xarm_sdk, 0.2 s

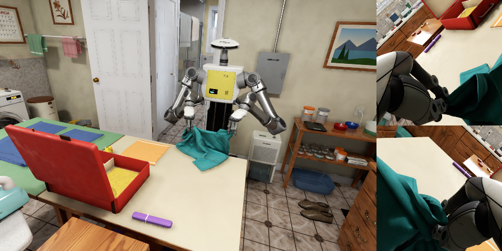R 528 -101 965, 9 2 -100, 97 24 9, 0, tips 19 53 130, 30 63 138, 6 55 138, -11 47 60. L 549 164 1004, 13 -5 -99, -91 38 -14, 0, tips 19 -54 131, 29 -60 137, 5 -42 130, -11 -51 131. Base. Camera 1643 225 1497, -88 -27 -40, -31 95 4
right.set_servo_cartesian([528.0, -101.4, 965.0, 174.7, 0.1, 104.1])
right.set_gripper_position(0)
right.move_thumb(19.3, 52.9, 130.4)
right.move_index(29.8, 63.3, 138.1)
right.move_middle(6.3, 55.1, 137.7)
right.move_ring(-10.8, 47.0, 60.1)
left.set_servo_cartesian([549.2, 163.8, 1004.3, -171.9, 0.3, -112.7])
left.set_gripper_position(0)
left.move_thumb(19.3, -53.5, 131.2)
left.move_index(29.1, -59.8, 137.3)
left.move_middle(5.2, -41.7, 130.1)
left.move_ring(-11.5, -51.3, 131.4)
base.move(0.0, 0.0, 0.0)

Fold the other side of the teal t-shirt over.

right.set_servo_cartesian([531.8, -101.5, 962.9, 175.0, 0.0, 104.1])
right.move_thumb(21.4, 75.6, 118.1)
right.move_index(20.0, 35.3, 127.0)
right.move_middle(4.7, 33.7, 124.5)
left.set_servo_cartesian([553.1, 163.9, 1002.2, -172.2, 0.2, -112.8])
left.set_gripper_position(2)
left.move_thumb(21.3, -77.6, 117.4)
left.move_index(19.4, -32.0, 124.9)
left.move_middle(5.7, -41.3, 129.2)
left.move_ring(-11.4, -52.2, 131.5)
base.move(30.8, 0.0, 0.0)
